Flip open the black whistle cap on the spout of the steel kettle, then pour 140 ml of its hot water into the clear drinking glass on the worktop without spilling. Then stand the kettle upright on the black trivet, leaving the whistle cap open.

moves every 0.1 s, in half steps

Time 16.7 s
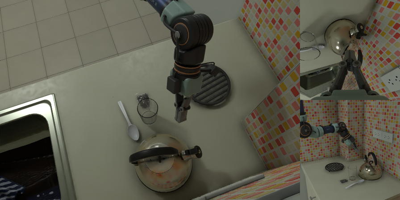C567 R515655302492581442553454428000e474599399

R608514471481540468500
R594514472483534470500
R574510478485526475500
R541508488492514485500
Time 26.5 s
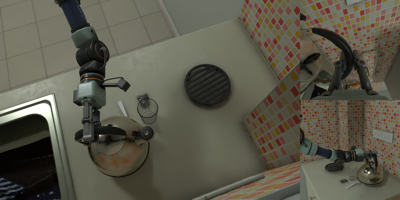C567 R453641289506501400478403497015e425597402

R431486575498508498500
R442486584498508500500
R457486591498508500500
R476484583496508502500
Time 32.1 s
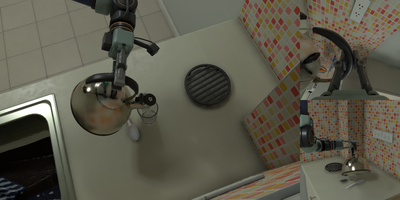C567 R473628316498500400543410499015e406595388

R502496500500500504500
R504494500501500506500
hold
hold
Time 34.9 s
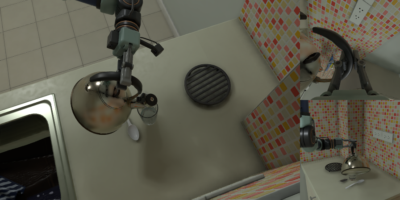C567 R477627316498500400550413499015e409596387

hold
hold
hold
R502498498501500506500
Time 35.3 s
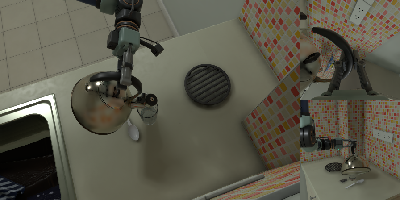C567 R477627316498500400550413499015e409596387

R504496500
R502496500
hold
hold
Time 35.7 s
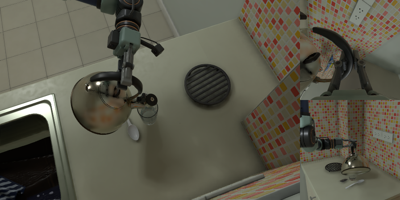C567 R477627316498500400551414499015e409596387

hold
hold
hold
hold
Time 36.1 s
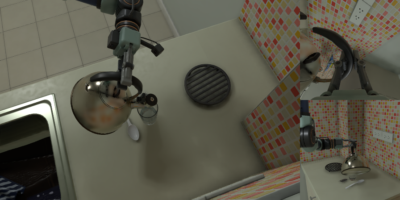C567 R477627316498500400551414499015e409596387

hold
R504496500499500506500
hold
hold
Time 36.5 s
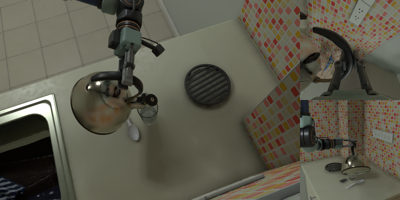C567 R478627316498500400552414499015e410596387

hold
hold
hold
R502498498500500504500
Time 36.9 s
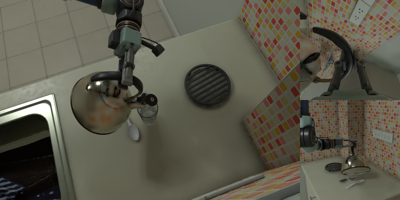C567 R477627316498500400552414499015e410596387

hold
hold
hold
R500496500
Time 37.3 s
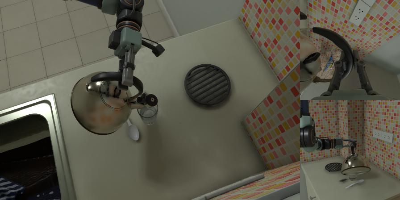C567 R478627316498500400552414499015e410596387

hold
hold
hold
R498498500500500502500
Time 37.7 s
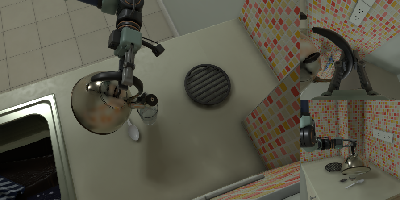C567 R478627316498500400552414499015e410596387

R486500499500500496500
R474502501499500488500
R466504499500500484500
R468506499500500484500
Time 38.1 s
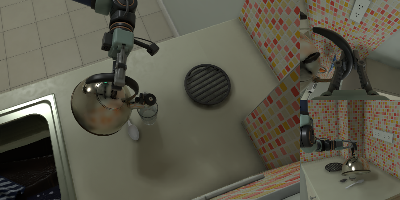C567 R472628316499500400541409499015e406595388

R480504500
R494500501500502500500
hold
hold
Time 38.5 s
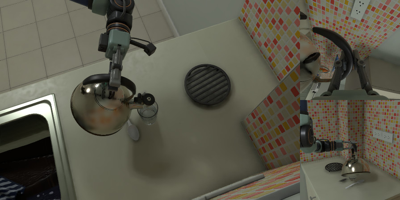C567 R471628316498500400538408499015e405594389

hold
hold
hold
hold
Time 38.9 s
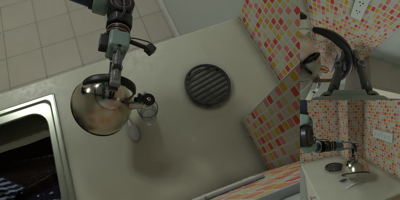C567 R470628316498500400539408499015e405594389

hold
R500496500500500500500
hold
R498498498500500500500
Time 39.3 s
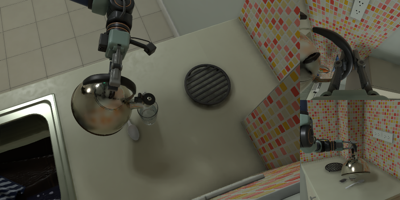C567 R470628316498500400538407499015e404594388

R486498499500500496500
R472498501499500488500
R458500500500500478500
R448500499499500474500
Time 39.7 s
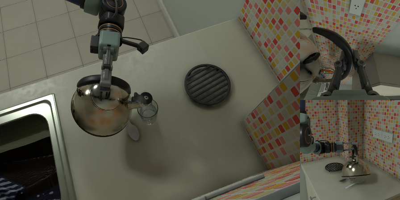C567 R464629316499500400524403500015e400593391

R444500500499500472500
R444500502501500472500
R450494503501500470500
R456486504501500470500
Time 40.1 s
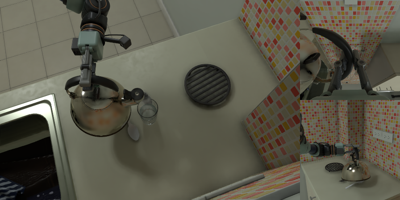C567 R452628317500500400501400500015e393588398

R471474507501498470500
R487468511501494470500
R520468516500490476500
R552474519498486484500
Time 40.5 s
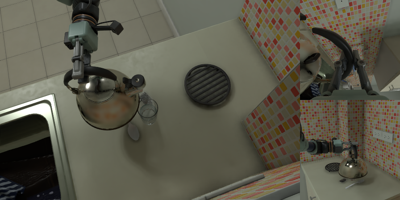C567 R453623320505501400482402498015e386584398

R576482520499484490500
R591490525499482492500
R603494528499482494500
R609496529500482496500
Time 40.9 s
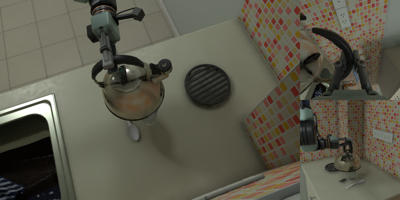C567 R472621325518501402479402495015e390588383

R609498529500480496500
R609500529500480498500
R609506529500480498500
R607514527500480498500
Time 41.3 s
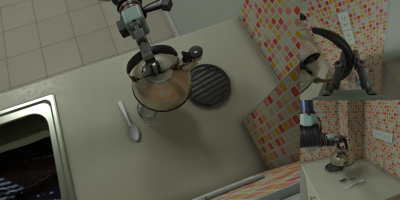C567 R495623332531500405479402493015e404594379

R601524526502482498500
R595536527502482500500
R591550525502482500500
R585560524504484500500
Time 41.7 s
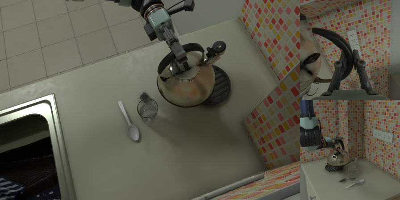C567 R514632337543499410480402491015e419598381

R581564522504488500500
R577560522504490500500
R572554521
R562548520504496502500
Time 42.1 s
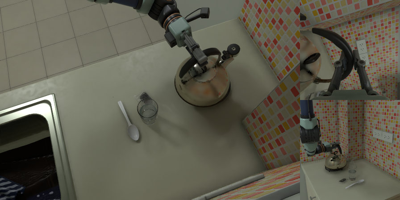C567 R530645341548499412480402490015e439599383

R548538515
R529530509
R515522505
R506512501
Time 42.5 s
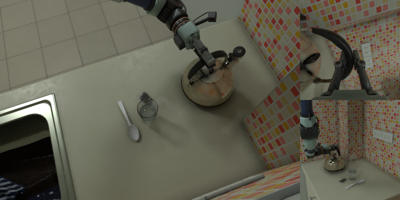C567 R535651343548500412481402489015e453597385

hold
hold
hold
R502500500500500500533
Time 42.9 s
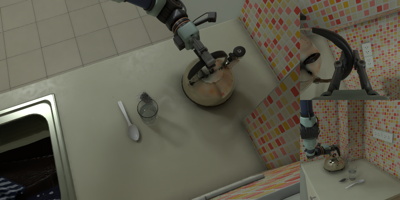C567 R535651343548500413481403489015e453597385

R502502500500500498500
hold
hold
hold
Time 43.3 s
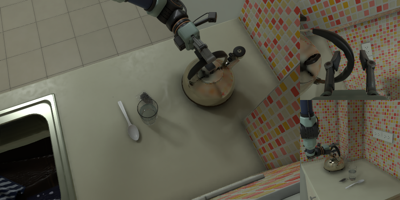C567 R535651343549500413480403489048e454597386

hold
hold
R495500509
R486500521
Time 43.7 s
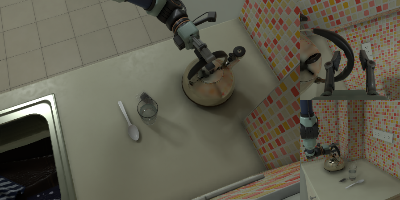C567 R535651344548500413480403489049e454597386

R476500541
R469498553500500500540
R466492562500500500540
R464486564500500498540
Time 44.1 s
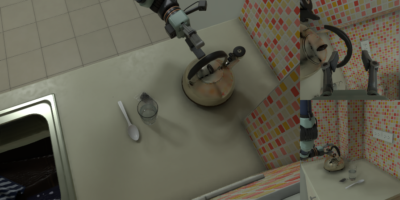C567 R528651356549500413480403488065e448598387

R471482555500500498537
R476484541
R486490523
hold
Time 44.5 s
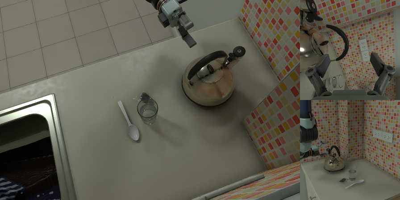C567 R524648364549500413479403488096e443599387

hold
hold
hold
hold
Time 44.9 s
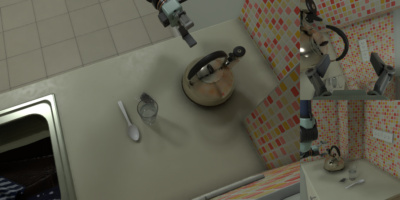C567 R524648364549500413479403488096e444599387

hold
R500498502
hold
hold
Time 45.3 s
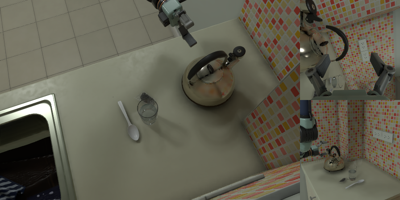C567 R524648364549500413479403488096e444599387

hold
hold
hold
hold
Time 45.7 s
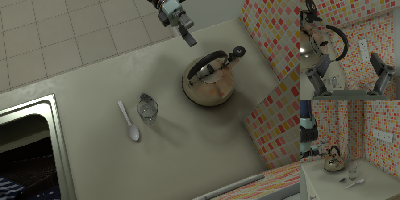C567 R524648364549500413479403489096e444599387

R502500500
hold
R500500500
hold
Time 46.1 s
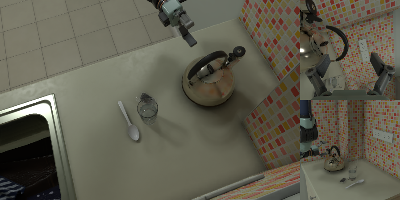C567 R524648364549500413479403489096e444599388

hold
hold
hold
hold
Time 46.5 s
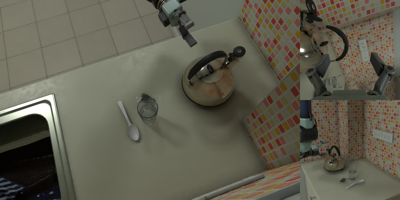C567 R524648364549500413479403489096e444599387

hold
hold
hold
hold
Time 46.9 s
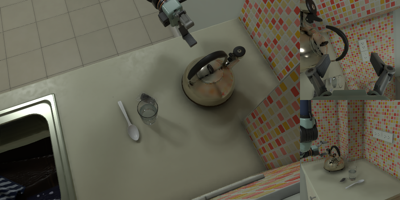C567 R524648364549500413479403489096e444599387

done
